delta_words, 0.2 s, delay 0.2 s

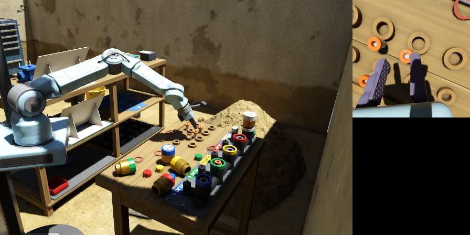R 107 605 1253, 54 84 2, 4 0 -100, 33. Base. Camera 674, 1 41 91, 100 -3 0

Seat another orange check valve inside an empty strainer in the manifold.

R right 3 down 10 near 1 tipaway 0 B500500500
